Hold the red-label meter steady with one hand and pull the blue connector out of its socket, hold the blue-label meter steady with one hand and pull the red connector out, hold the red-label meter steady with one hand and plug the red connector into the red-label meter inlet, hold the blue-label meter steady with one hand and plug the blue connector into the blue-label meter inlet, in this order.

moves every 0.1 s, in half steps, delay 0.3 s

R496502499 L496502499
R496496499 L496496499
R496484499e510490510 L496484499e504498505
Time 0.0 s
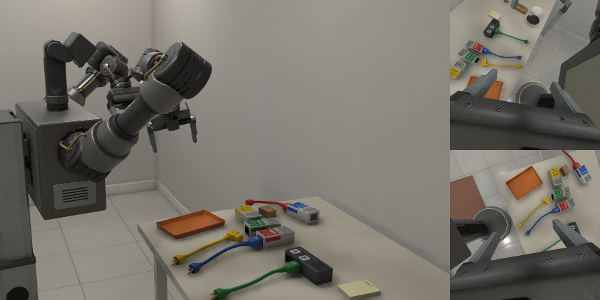C515 R464603654508591541595481524110e474536563 L431596691541573446420500440110e389556787

R497468500e511472511 L496470499e505482506
R494454501e511458511 L496456499e505468506
R494446501e508456509 L496446499e504464505
R494446501e508458509 L496446499e502464504
R496450499e510460510 L497450498e505466504
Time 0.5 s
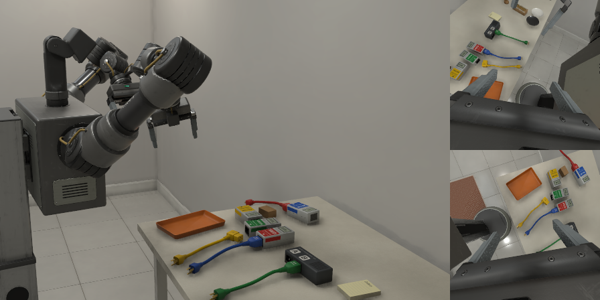C515 R464598654508591541595481524110e474533563 L431591691541573446420500440110e389553787

R496454499e511460511 L497454498e505468504
R497456500e511460511 L496456499e506470505
R496458502e511460511 L496458499e505472506
R494458501e511460511 L496458499e505472506
R494464501e513462513 L496464499e508474506
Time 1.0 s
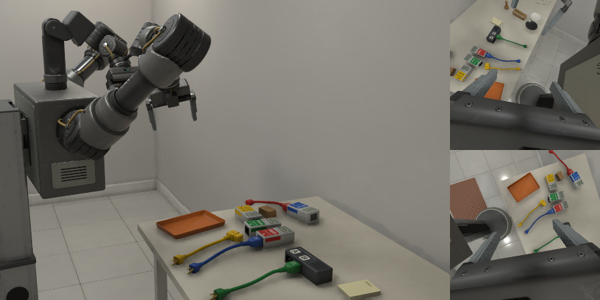C515 R464585654508591541595481524110e474521562 L431578691541573446420500440110e388540787

R496478499e515472514 L494478498e508486506
R496492499e515490514
hold
hold
hold
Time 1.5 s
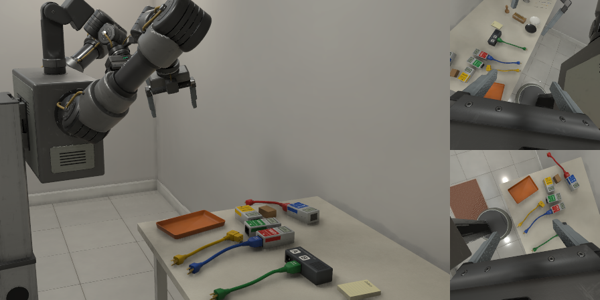C515 R464577654508591541595481524110e474510563 L430569691541573446420500440110e389530787

L496498499
hold
B500500496
B500500487
B500500476
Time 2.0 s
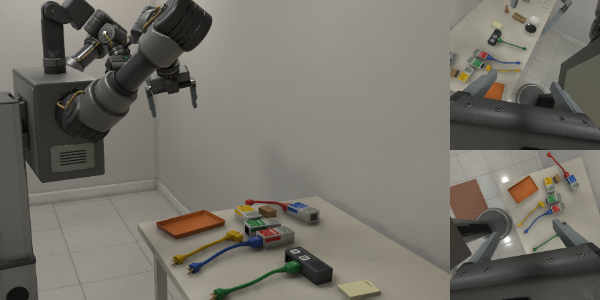C515 R464577654508591541595481524110e474509563 L431569691541573446420500440110e389530787

B500500466
R496502495 B500500458
L498500493 B499500450
B499500443
B499500435
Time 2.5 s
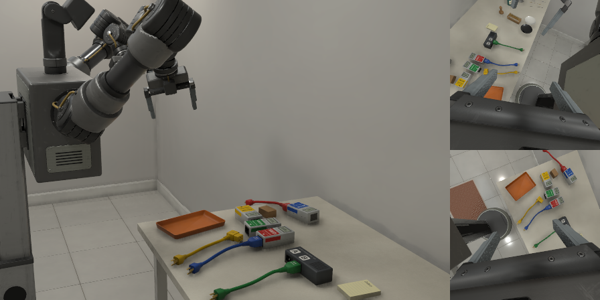C515 R464577646511591540597481516110e469509556 L434569686536573442416500446110e398530786

R493498499 B500500429
B500500424
B501500421
B501500419
B501500418
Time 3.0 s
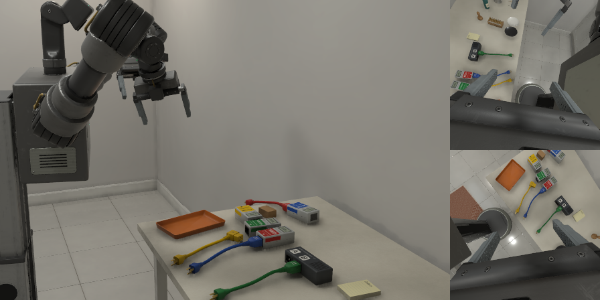C515 R461577622520591536598481493110e446510535 L441569668522573436405500467110e428530774

B500500418
R493500502 B500500421
B500500424
B500500428
B500500432
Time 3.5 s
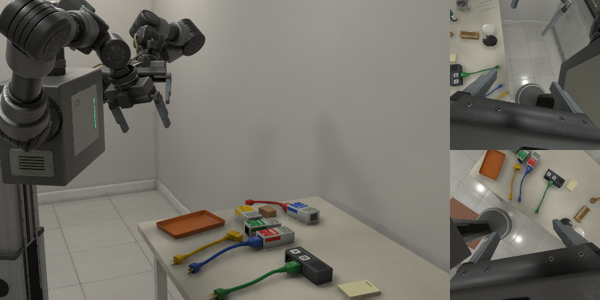C515 R450577594530591529591481464110e409510516 L444569644502573432400500497110e463530750

B500500440
B500500445
B500500454
B500500464
R498500506 B500500474
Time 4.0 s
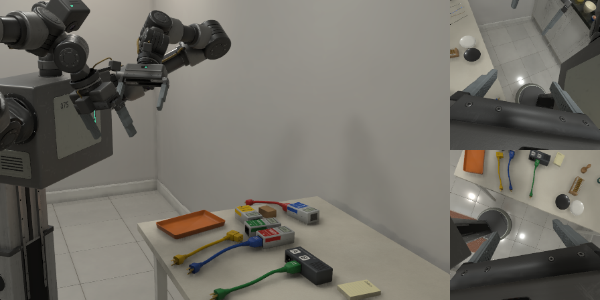C515 R434577575536591520580481442110e374510509 L441569624485573434403500522110e487530721

L496502505 B500500484
R499500507 B500500493
L496500505 B506500498
B517500501
B530500501
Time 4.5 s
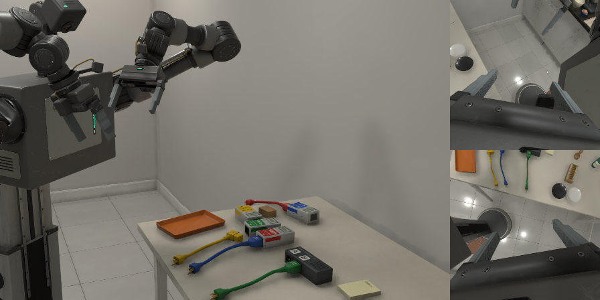C515 R426577568538591516573481434110e357510509 L438569617478573436405500532110e495530705

B541500501
B550500501
B557500502
B563500500
B565500500
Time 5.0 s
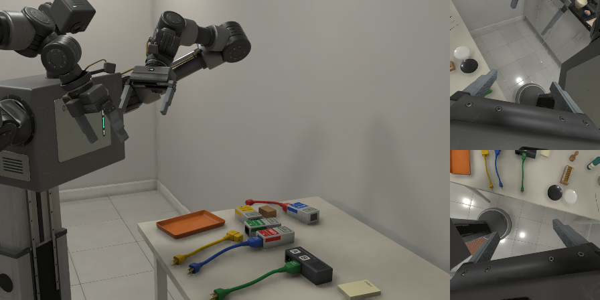C515 R437576563539591516573480434110e367510504 L449569611478573436405501533110e506530700

B566500500
B564500500
B559500500
B550500500
B541500500
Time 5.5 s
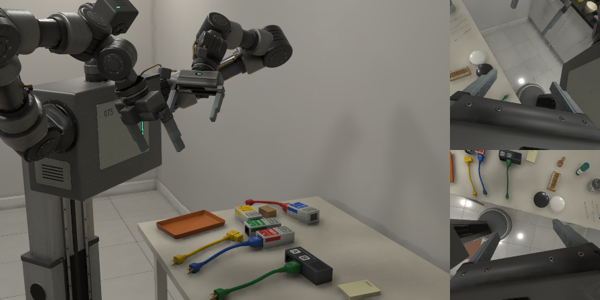C515 R470577546538591516573481434110e398510488 L482570595478573436405499532110e535532685

B531500500
B518500500
hold
B501500505
B499500513
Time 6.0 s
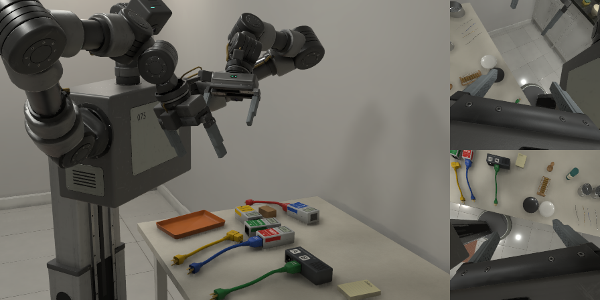C515 R490577536538591517573482434110e421510477 L502570584478573436405499532110e558532673

B500500523
L507502501 B500500532
B500500540
B500500547
R498498503 B500500554
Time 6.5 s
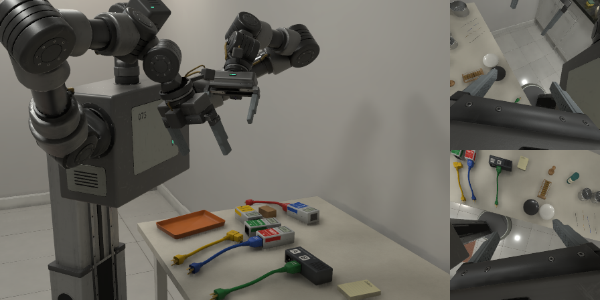C515 R492577539538591518576481438110e427510476 L502569588481573435404500528110e557532677

L495498504 B500500561
B499500566
B500500572
B500500576
R500500503 L502500501 B500500579
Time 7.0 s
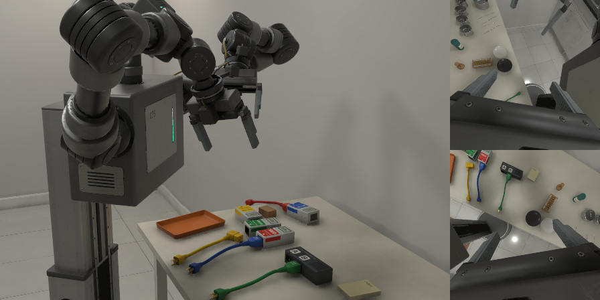C515 R506577553533591525587481454110e452510478 L506569603494573432400500509110e544532700

B500500581
B500500584
B500500584
R500500500 L499500502 B500500584
B500500581
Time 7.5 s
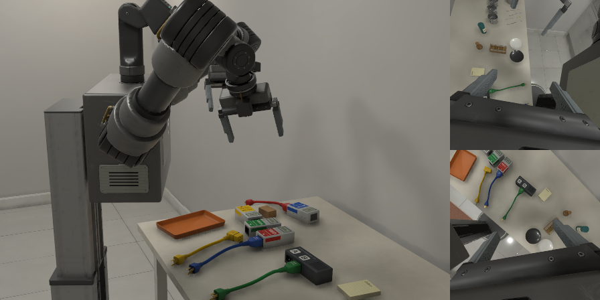C515 R521577578525591534596481481110e490510490 L506569626514573433402500480110e515532729

B500500580
B500500578
B500500573
B500500568
L500500497 B500500563
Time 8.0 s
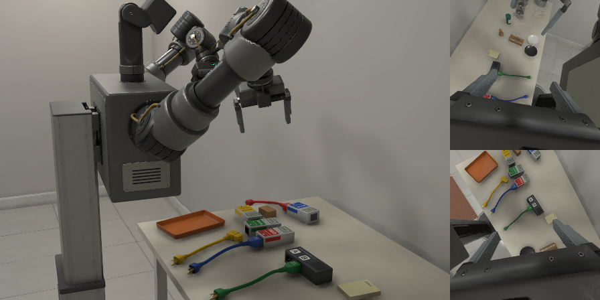C515 R527577608513591539598481511110e524510515 L499570649533573441413500451110e475532750

B500500556
R500500497 B500500550
B500500542
B500500535
B500500525
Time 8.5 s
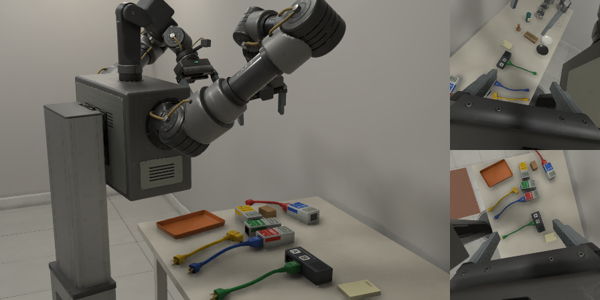C515 R526577632504591541592481533110e546510542 L488570665546573450427500432110e441532757

L501500498 B500500517
R502500497 L502500497 B500500508
hold
hold
hold
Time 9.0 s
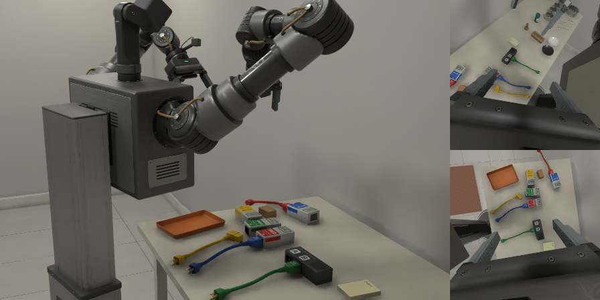C515 R523577641499591542588481543110e553510556 L483570671551573455434500425110e424532758

hold
hold
R505508506499504502500 L509508505
R513518515498508503497 L522516507498500499495
R527534531496514505500 L542534515
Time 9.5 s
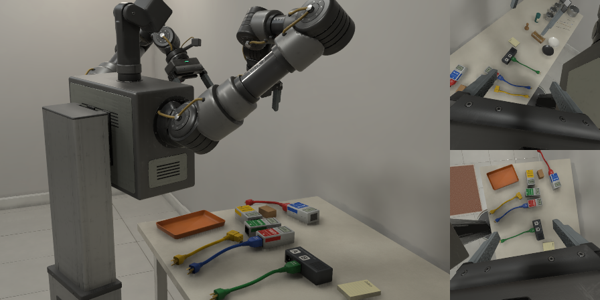C515 R523577641499591542588481543110e554510556 L483570670551573455434500425110e424532758

R539548545495522506494 L557548524496500499491
R546564555494528508500 L568564530494498498500
R546572558494530508491 L570574531494494498495
R542578557494532508500e523528581 L564582529497492498500
R538580552494534508497e520530582 L558586522497490498496
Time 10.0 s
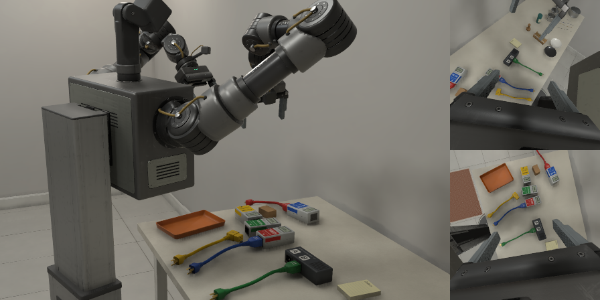C515 R529585648501592539594486532110e557512564 L492577673551572453434499425101e428539759

R535582550493534509500e519538580 L549588518497488498500
R532584547494534508497e518544577 L543590516497486498495
R530586546492534507500 L541594516497482498500
R529586545492534507497 L536596515498480499496
R525588542492534507500 L530598513498478499500
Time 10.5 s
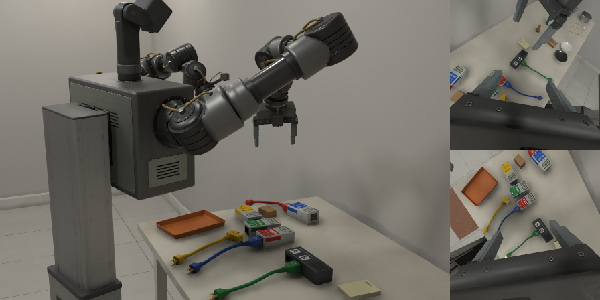C515 R539605662503595532600495505095e563520585 L507599680556570455440497420087e436560761

R519588540492534507497 L528596509500476497496e510576490
R518588539492534507500 L525594507500474497500
R516586538492536507496 L522592507500472497495
R516584535492536507500 L519590505500470497500
R513582535492536507497e492556557 L518588503501466498496
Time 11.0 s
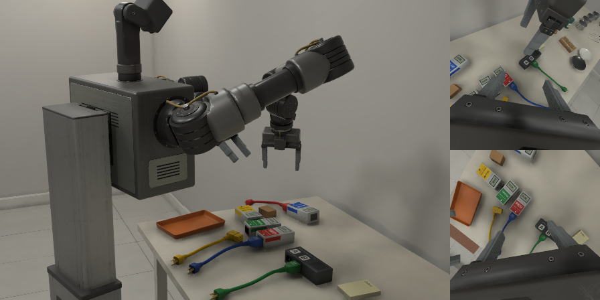C515 R546628673505597523597501475089e566534604 L516623683564568465455496411079e440581760

R512580534492536507500 L517586501501464498500
R511576531492536507500 L517582501501464498497
R508570532494534505500 L516578499501464498500
R507568530494534505495 L516572499502462497496
R508562529492534504500 L514566498502462497500
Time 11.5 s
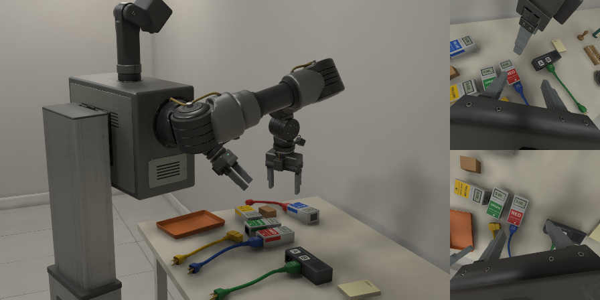C515 R549649682504599514584504446082e564550620 L521646684572568484481497402067e443601754

R508556529492534504497 L515560497502460497497
R508550529494534505500 L515556497502460497500
R506544528494532505500 L516548495502462497497
R506538525495530504500 L514542495502464497500
R504532524496528502497 L512534494502466497500
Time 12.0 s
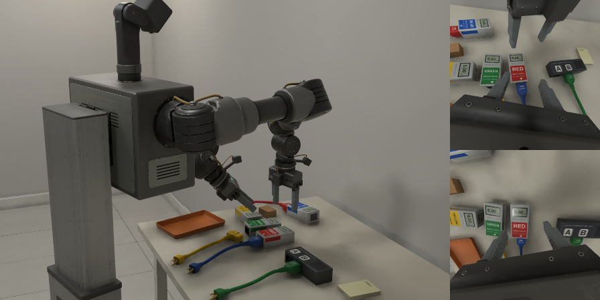C515 R551665690503600505563502423074e559565632 L525664684574567509514498401060e447618742

R505522516496520502500 L507524498502474497500
R503512510497512500500 L505514496501484498500
R501504506 L503506500
R499502502500502500500
R500500500
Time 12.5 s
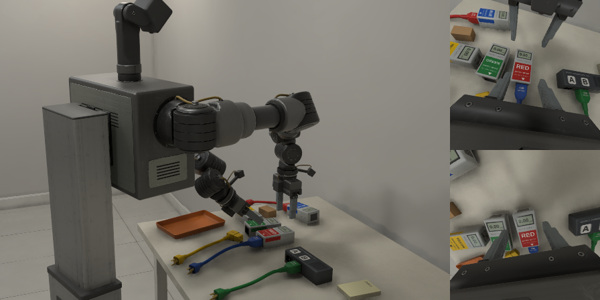C515 R553674695500600500544500410071e553575641 L528673683570564531540500409057e451630728

hold
hold
R500510500 L501512498
R500526500 L501526498
R500544500 L501542498503498500500
R502556501 L502556497
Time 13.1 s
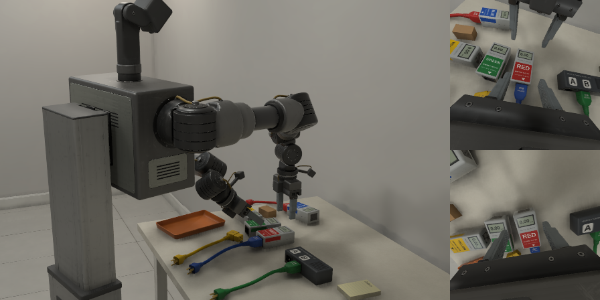C515 R553674696500600500542500409071e552576642 L528673683570564532542499409057e452631727

R500558500 L503558500
R500552500 L502552501
R500544500 L497544500
R499536502 L497536500
R500524500 L500524500
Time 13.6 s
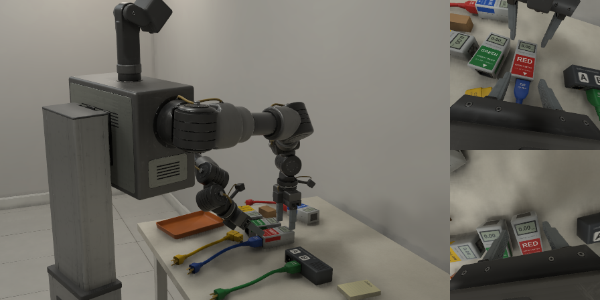C515 R553685696500600500542500409071e549584643 L529684683570564533543501410057e462620726

R500514500501500498460 L500516500499500502460
R500508500500500497460 L500508497499500502460
R498504499498500499460 L498504499500500500460
R498502499500500500460 L498500499500500500460
R498500499500500500490 L500500500500500500466
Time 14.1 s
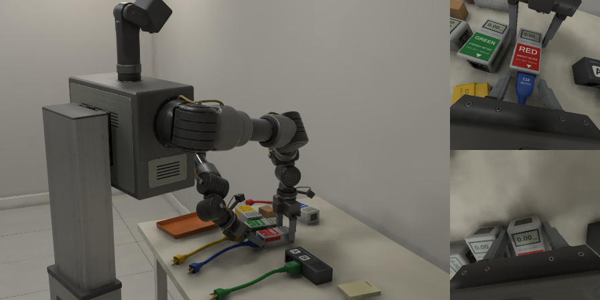C515 R553693696500600500542500409071e546590644 L529693683569564533543500410057e467616723

R500500500500500500490
R500500500500500500490
hold
hold
hold
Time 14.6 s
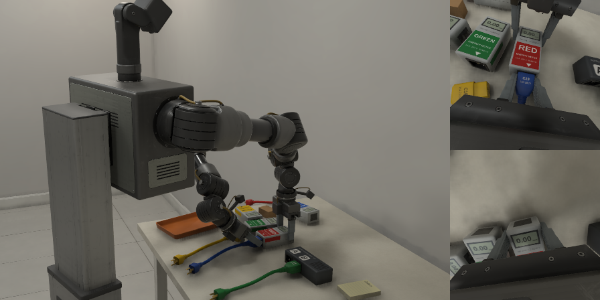C515 R553694696501600500542500409060e546591645 L529693683569564533543501410033e467617723

R502500501 L497500498
R503500502 L494500498
R508500503 L486500495
R512500504 L482500491
L474500485
L465502480
R516500502 L458502475
R516500502 L455504473
R514500501 L460504474
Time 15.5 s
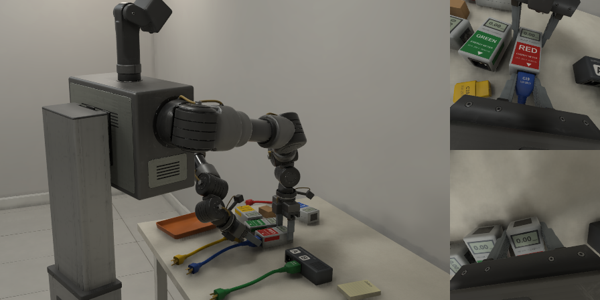C515 R552694696499600499542500409060e545591645 L528693683570563534543501410033e467617723

R496500499 L477500490
L490500497
hold
hold
hold
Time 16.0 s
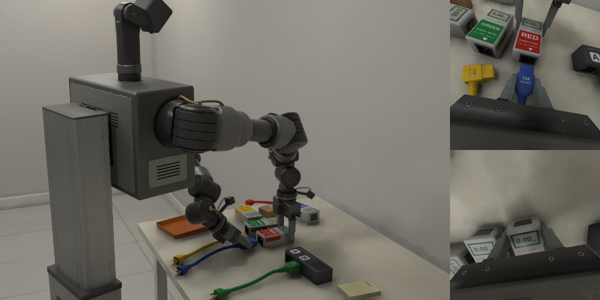C515 R553694696501600500542500409060e546591645 L520693679569564533543500410033e463622724

R500500500500500500511 L500488497498500503500
L501476496497500508500
L507464488494500511500
R498498499 L516460479493502512500
R498488499 L531472466494500511500
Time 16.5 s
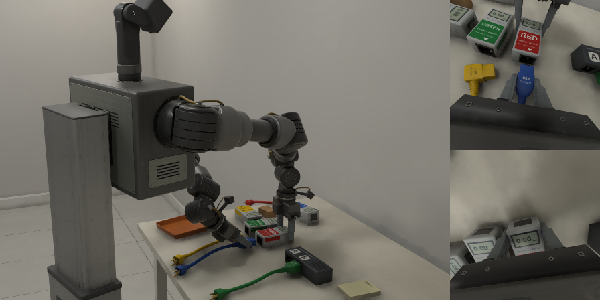C515 R553694696500600500542500409060e546591645 L520692678568566532543500410033e462623724

R501474498 L544488450495500509500
R501454498 L551502441498500506500
R502440497e519448495 L546514444499500502500
R503444500 L532526459503500492500
R499460502 L514536478506502482500
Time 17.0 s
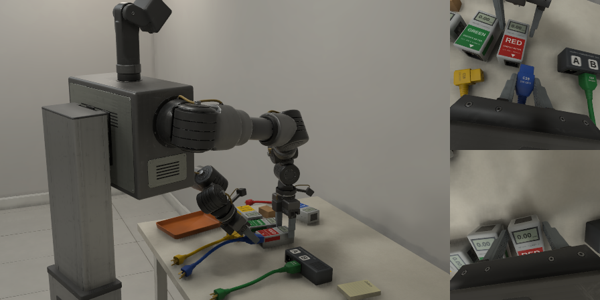C515 R553690696501600500542500409071e547589644 L527686670562573529542500409033e452639716

R496480502 L504538495506502482500
L500532503504500488500
L499522502
L500512500501500498500
R500498500
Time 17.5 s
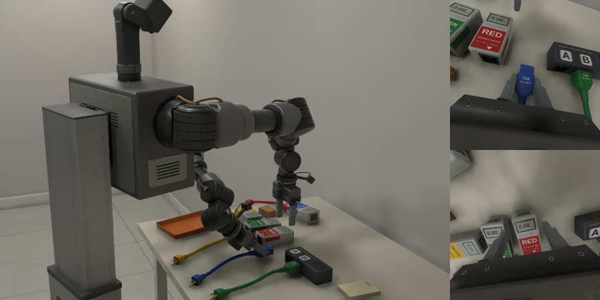C515 R553680696501600500542500409071e550579643 L532693663569566532542500409033e467628709

R500498500
hold
L499502502500500500500
hold
hold
L500500500
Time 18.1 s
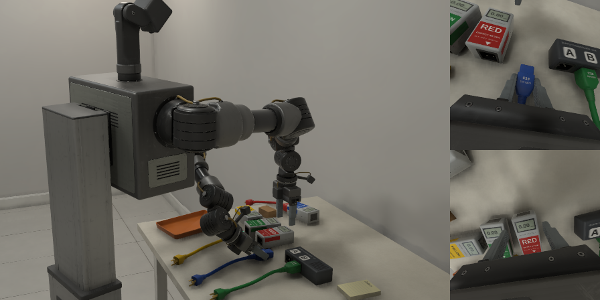C515 R553680696501600500542500409071e550579643 L532696663569564532542500409033e469626708

hold
hold
hold
L500500500500500500523
hold
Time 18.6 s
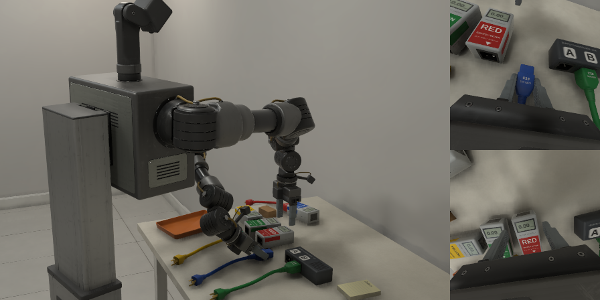C515 R553680696501600500542500409071e550579643 L532696663569564532542500409033e469626708

hold
hold
hold
hold
hold
hold
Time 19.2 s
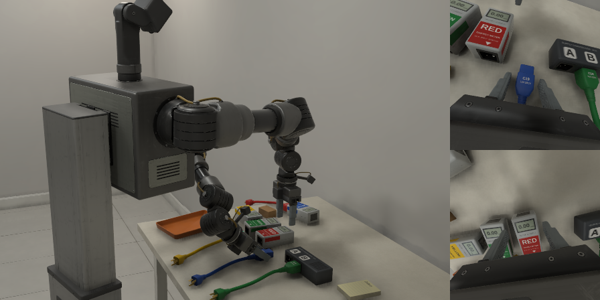C515 R553680696501600500542500409071e550579643 L532696663569564532542500409056e469626708

L500498500
L498486499
L497468500
L499446502
R499500502502496501500 L499434507500502500500
R499500504504490501500 L498434519502504501500
R501498506508484499500 L494442534500508503500
R503498510512478497500 L492456549502514504500
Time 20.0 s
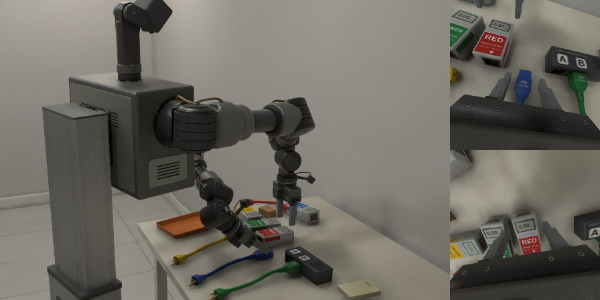C515 R553680696500600500542500409071e550579643 L532688663569564532542500409056e467627710

R500498513515472497500 L489472560501518506500
R501498516517470498500 L488484564501520506500
R501498516520468497503 L490494563499520504500
R502498514520468497500 L489498560499522504500
R500498513520468497500 L489500557499522504500
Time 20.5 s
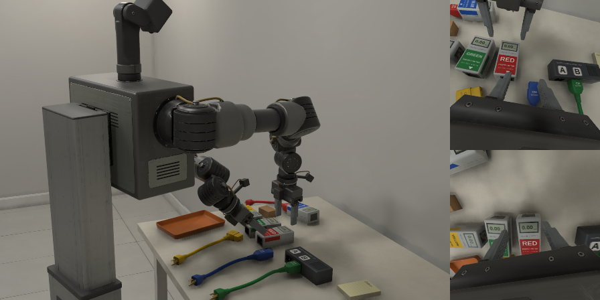C515 R553680698501600510558507419071e553578640 L530676674570567525532502405056e457630722

R501496516520470497500 L488502554499522504500
R497494518518470496500 L490500553498524503500
R497494518518468496500 L491500554498526503500
R495496519520468497500 L491500551497526500500
R498496519520470497500 L492500549497524500500
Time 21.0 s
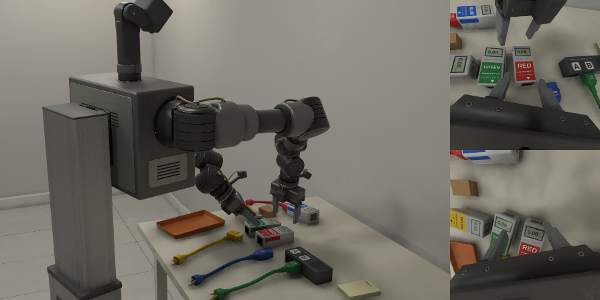C515 R554679702498597526578517440074e559577633 L527676689571569511513502401056e455609742

R497496518520470497500 L493500548497526500500
R495496516521468496500 L496498548497526500500
R495496516521468496500 L495500549497526500500
R493496519519470495500 L496498548498526499500
R494496521518470496503e507520485 L496500550498528499500
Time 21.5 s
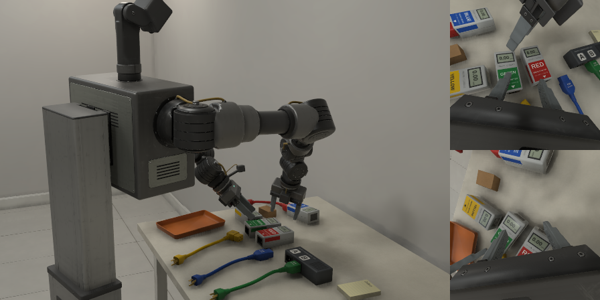C515 R552678707492591540592523468074e562578629 L525676702571570493491500400056e444598754

R493496519520468497500 L496500550498528499500
R493496519521468496500 L499500547497528498500
R491500518519468495500 L499500547497528498500
R490498520519470495500 L501498548498530499500
R488498521521470496500 L501498551498530499500
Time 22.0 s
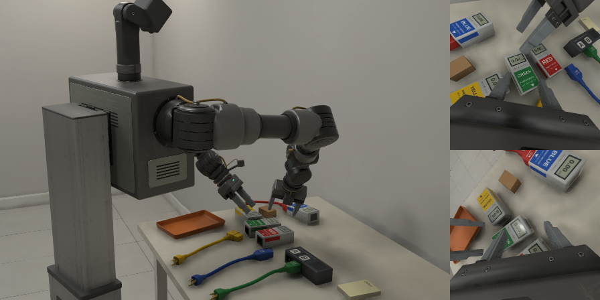C515 R551677712482584552598522499077e564582625 L524676714568569476467499405056e434593760

R488500521521468496500e496530499 L502500550497528498500
R488502519519468495500e494532498 L504502551498528496500
R487500520519470495500 L505502549498530496500
R485500519519470495500 L505504552500530497500
R484500521519470495500 L505504552498530496500
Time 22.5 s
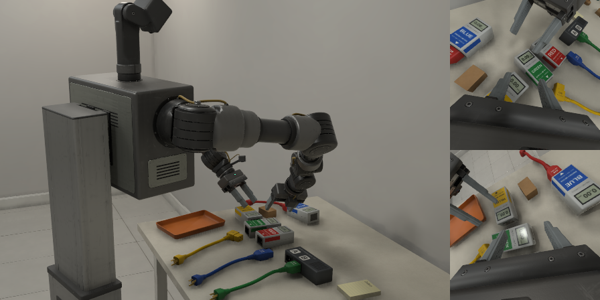C515 R548677717470575559594515529077e564587624 L525676727561567458444498417056e432590762

R485500519519470495500 L506502550498528496500
R489500517516474495500 L504502544500526497500
R491500511512482497500 L504502531500518497500
R495500506507490498500 L502502517500510497500
L501500506500504500500
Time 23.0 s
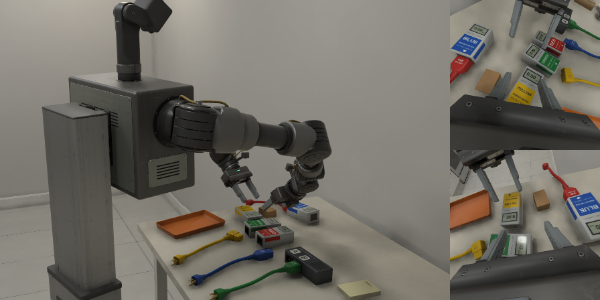C515 R544677722457567561584504555077e560593627 L526677740550565442425499434056e440591758

hold
hold
L500500500
hold
B506500499
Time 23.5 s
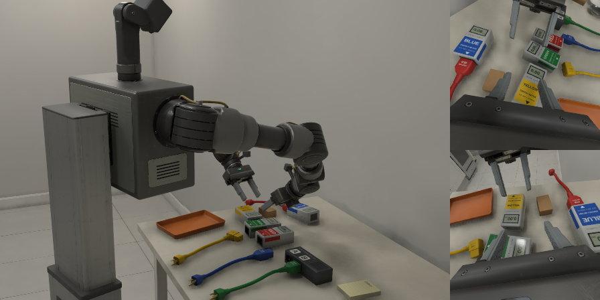C515 R543677724454565561580500560077e558595629 L526677743546564439420500440056e444593755

B518500496
B533500492
B545500489
B552499488
B554499487
R498498499 B550499488
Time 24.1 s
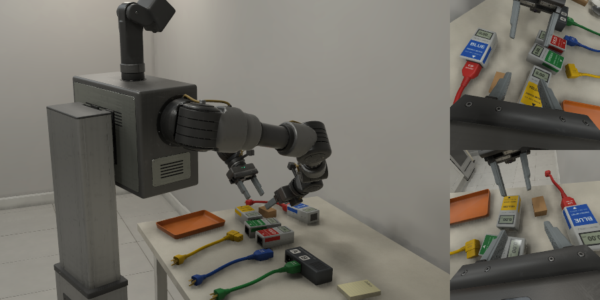C515 R549676726455565562580499559077e564595632 L532676746546564439420500440056e451593760

B541500492
B529500494
B514500496
hold
hold
